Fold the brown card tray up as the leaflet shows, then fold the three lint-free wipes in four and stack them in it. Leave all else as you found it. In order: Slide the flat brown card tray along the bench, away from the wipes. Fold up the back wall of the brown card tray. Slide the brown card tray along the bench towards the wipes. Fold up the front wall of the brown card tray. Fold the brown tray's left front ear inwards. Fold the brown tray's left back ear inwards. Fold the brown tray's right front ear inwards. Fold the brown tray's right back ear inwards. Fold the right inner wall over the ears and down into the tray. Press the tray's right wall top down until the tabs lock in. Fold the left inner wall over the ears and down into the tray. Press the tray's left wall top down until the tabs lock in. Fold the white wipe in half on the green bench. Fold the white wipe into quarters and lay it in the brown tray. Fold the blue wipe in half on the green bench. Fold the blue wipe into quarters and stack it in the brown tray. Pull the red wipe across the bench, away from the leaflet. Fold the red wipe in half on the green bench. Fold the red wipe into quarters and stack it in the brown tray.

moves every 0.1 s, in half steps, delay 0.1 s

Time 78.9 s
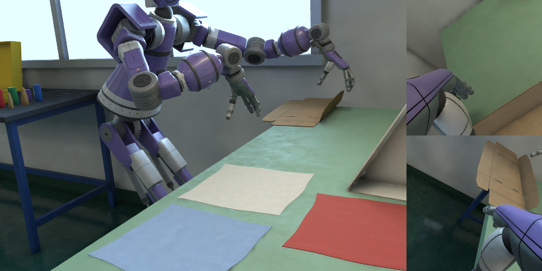C516 R522588620483597483565524572096t515494624i525640601m504651604r488629610e449555587 L625581690482598510414479546096t516512623i521394624m504394625r488394621e553544737

L498506499t499488501i500510501m500511500r500511500
L499512498t500487501i500512501m500513500r500513500
L499518498t500487500i500512500m500512500r500513500
L497522497t500487500i500511500m500512500r500513500
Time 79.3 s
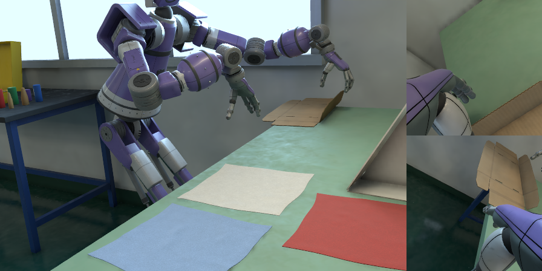C516 R522588620483597483565524572096t515494624i525640601m504651604r488629610e449555587 L625582689482598510414479546078t515499624i521406626m504406625r488406621e553545737

L497524497t500487500i500511500m500512500r500513500
L497524495t500487500i500512500m500512500r500512500
L497526497t500489500i500512500m500512500r500512500
L497526497t500492500i500511500m500511500r500505500
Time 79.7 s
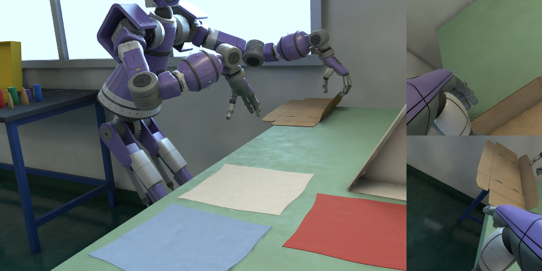C516 R522588620483597483565524572096t515494624i525640601m504651604r488629610e449555587 L624587689482598510414479546047t515483624i521421626m504421625r488422621e552547737

L497526497t500495499i500504499m500502500r500504500
L497524495t500502500i500501500m499500500r500501500
L497524495t500501500i500501500m499500500r500503500
L499520496t501489498i500508499m500505499
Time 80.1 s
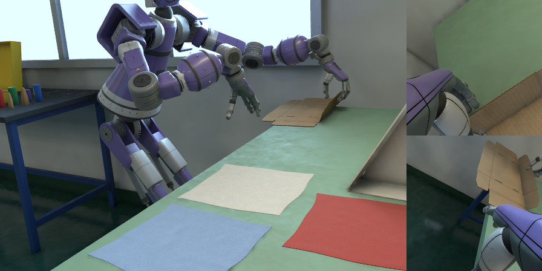C516 R522588620483597483565524572096t515494624i525640601m504651604r488629610e449555587 L624592688482598510414479546036t515478624i521427625m504427625r488427621e551549737

L499516498t500499500i500501500m500501500r500501500
L498512499t500496500i500502500m500501500r500501500
Lt499504501i500498501
hold
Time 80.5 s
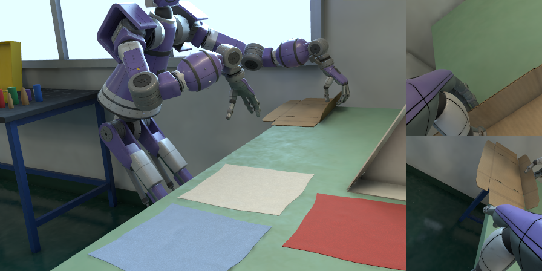C516 R522588620483597483565524572096t515494624i525640601m504651604r488629610e449555587 L623596688482598510414479546029t515474624i521431625m504429625r488429621e551550736

Li500499500
Lt500501500
Lt500496500i500506500m500504500r500504500
Lt500495500i500505500
Li500505500m500504500r500505500
Lt500496500i500506500m500504500r500504500
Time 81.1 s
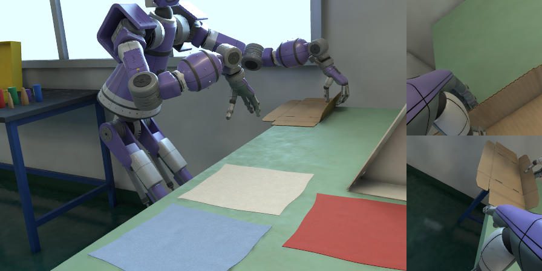C516 R522588620483597483565524572096t515494624i525640601m504651604r488629610e449555587 L623596688482598510414479546024t515473624i521435626m504432625r488433621e551550736

Lt500496500m500504500r500504500
Lt500496500i500506500m500504500r500505500
Lt500496500i500506500m500504500r500504500
Lt500496500i500506500m500504500r500505500
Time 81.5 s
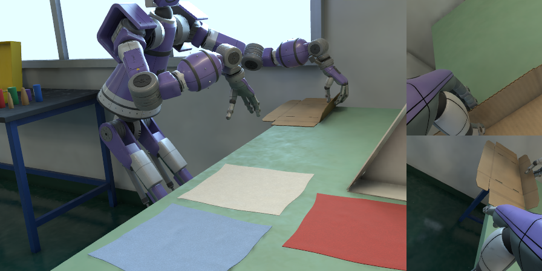C516 R522588620483597483565524572096t515494624i525640601m504651604r488629610e449555587 L624595688482598510414479546014t515468624i521441626m504437625r488438621e551550736

Lt500496500i500507499m500505500r500505500
Lt500496500m500505500r500505500
Lt500496500m500505500r500505500
Lt500501500i499500500m500505500r500505500
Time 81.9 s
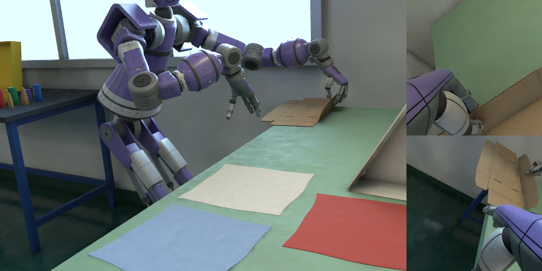C516 R522588620483597483565524572096t515494624i525640601m504651604r488629610e449555587 L624595688482598510414479546004t515464624i521448625m504443625r488444622e551550736

Lt500501500m500505500
Lt500495498i500503499m500500499r500505500
Lt501488497i500506498m500500499r500502499
Lt501484495i500508497m500501499r500503499
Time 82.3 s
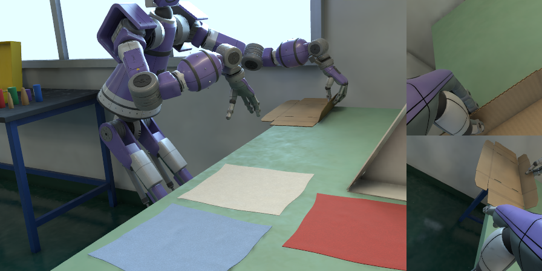C516 R522588620483597483565524572096t515494624i525640601m504651604r488629610e449555587 L624595688482598510414479546001t515464625i521448625m504448625r487449622e551550736

Lt501484495r501504498
Li499509497m501502499r501504498
Lt501486495
hold
Li499509496m500502499
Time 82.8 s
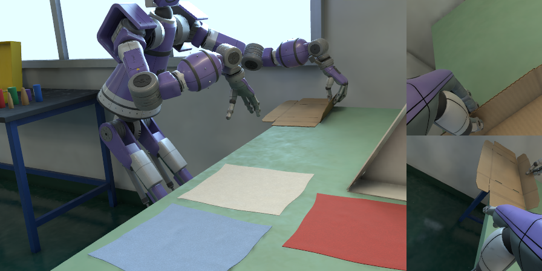C516 R522588620483597483565524572096t515494624i525640601m504651604r488629610e449555587 L624595688482598510414479546000t515462624i521449626m505448624r488449622e551550736

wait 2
L496500491
L493500481500502500500
L487500471500504500500
L485500465500504500500
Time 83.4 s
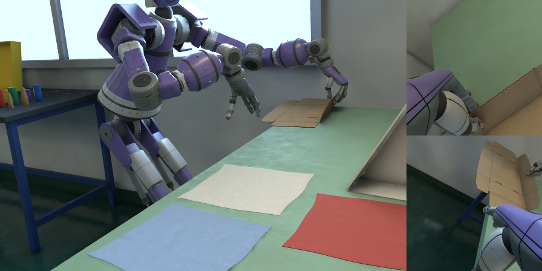C516 R522588620483597483565524572096t515494624i525640601m504651604r488629610e449555587 L623596686482598510414479547000t515462624i521449625m504448624r488449622e551551735

L481500457500504500500
L479500457500504500500
L480500455500504500500
L478500454500504500500
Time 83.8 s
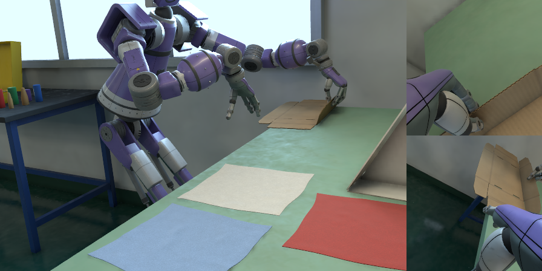C516 R522588620483597483565524572096t515494624i525640601m504651604r488629610e449555587 L619595678482598510415479549000t515462624i521449625m504448624r488449622e550552732

L480500455500504500500
L478502454500504500500
L479500457
L477500456500502500500
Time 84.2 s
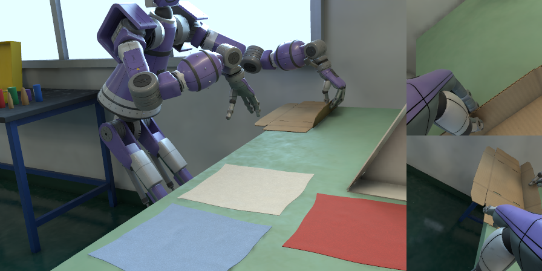C516 R522588620483597483565524572096t515494624i525640601m504651604r488629610e449555587 L615596668482598511417479552000t515462624i521449625m504448624r488449622e549552727

L479500457
L477500456
L477500456
L475500456
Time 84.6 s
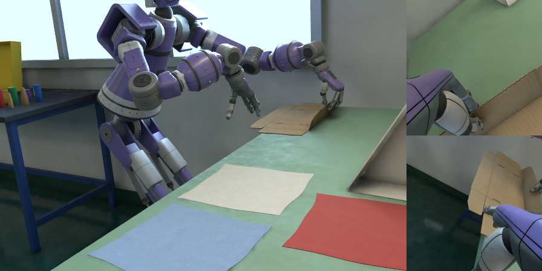C516 R522588620483597483565524572096t515494624i525640601m504651604r488629610e449555587 L610596660482598511417479552000t515462624i521449625m504448624r488449622e548553721

L475500456
L475500456500502500500e496496476
L475500456e496494476
L477500458
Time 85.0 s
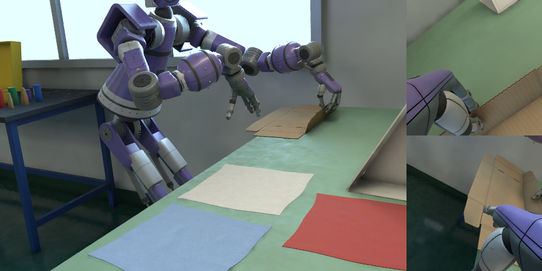C516 R522588620483597483565524572096t515494624i525640601m504651604r488629610e449555587 L604595649482598511418479553000t515462624i521449625m504448624r488449622e547552715

L475500457
L475500457
L473500457
L474500459
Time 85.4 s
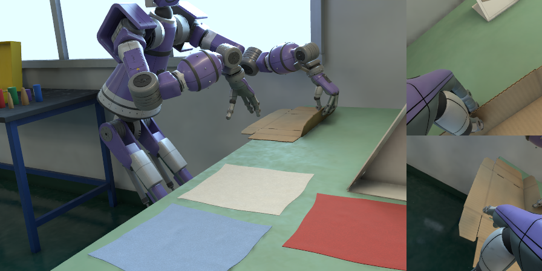C516 R522588620483597483565524572096t515494624i525640601m504651604r488629610e449555587 L600596641482598511418479553000t515462624i521449625m504448624r488449622e545552710

L473500457500502500500
L472500459
L472500459
L472500459
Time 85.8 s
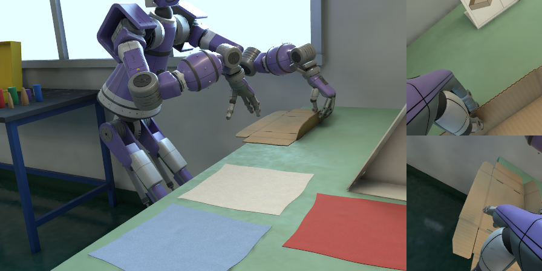C516 R522588620483597483565524572096t515494624i525640601m504651604r488629610e449555587 L594595633482598511419479554000t515462624i521449625m504448624r488449622e543552704

L471500456
L470500458t502486495
L470500458
L472500461500502500500
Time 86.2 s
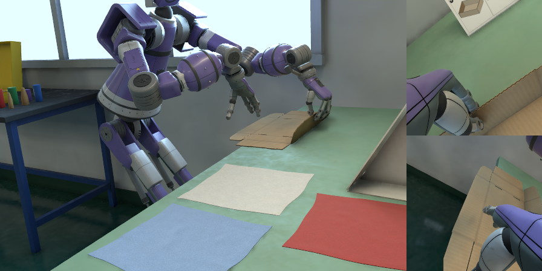C516 R522588620483597483565524572096t515494624i525640601m504651604r488629610e449555587 L588595624482598512419479554000t515462624i521449625m504448624r488449622e540551698

L473502463
L474500466
L479500471
L485500479e499490489
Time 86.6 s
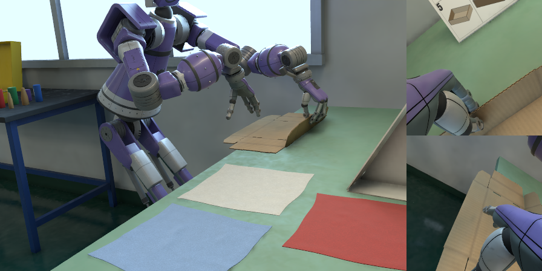C516 R522588620483597483565524572096t515494624i525640601m504651604r488629610e449555587 L582596617482598512419479555000t515462624i521449625m504448624r488449622e537549691

L491500489e503492497
hold
hold
hold
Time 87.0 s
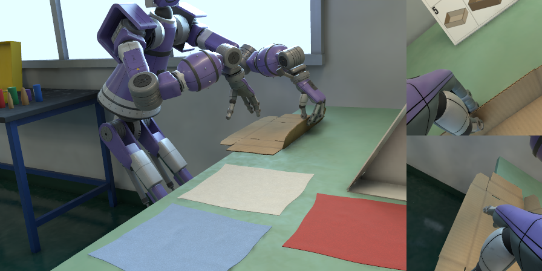C516 R522588620483597483565524572096t515494624i525640601m504651604r488629610e449555587 L580595614482598512419479555000t516462624i521449625m504448624r488449622e537547690

Lt502489496i499507497m500501499r500502499
Lt501496499i500502499m500501500r500501500
Lt500501500i500499500m500499500r500499500
Lt500501500i500499500m500499500r500499500
Lt500502500i500498500m500498500r500498500
Lt500502500i500498500m500497500r500497500
Lt500505500i500493500m500494500r500493500
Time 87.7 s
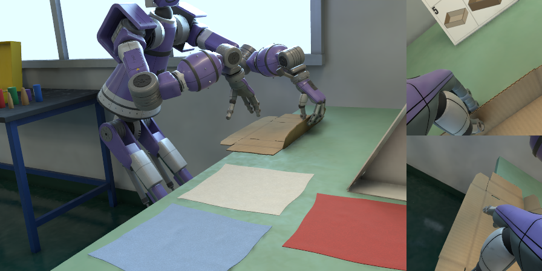C516 R522588620483597483565524572096t515494624i525640601m504651604r488629610e449555587 L580596614482598512419479555003t516464625i522446625m504446624r487447622e537547690

Lt500510500i500487500m500488501r500487500
Lt500511500i500486500m500487501r501490499
Lr500491500
Lr500494500
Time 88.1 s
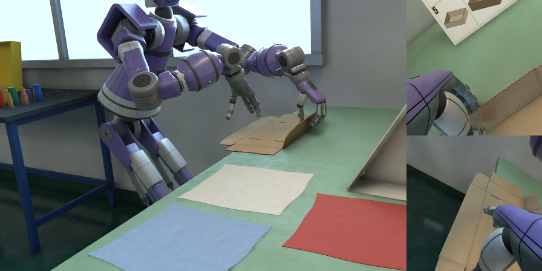C516 R522588620483597483565524572096t515494624i525640601m504651604r488629610e449555587 L580596614482598512419479555029t515475625i522432625m504432625r488434621e537547690

Lt500501500m500498500
hold
hold
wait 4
R502500499 L504484499499500498500
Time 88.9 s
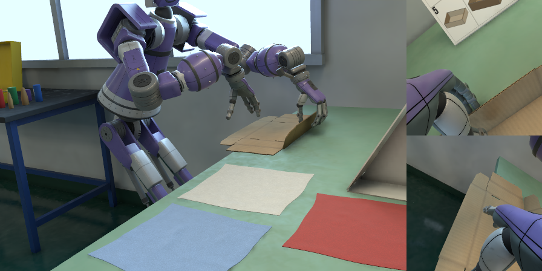C516 R522588620483597483565524572096t515494624i525640601m504651604r488629610e449555587 L580596614482598512419479555031t515477625i522430625m504430625r488430622e537547690

R505500497 L509466498499498498500e515480506
R508500494 L510450501499496498500e518474509
R510500493 L509444507497496495500e521480514
R513502491 L502454515497498495500e516500525
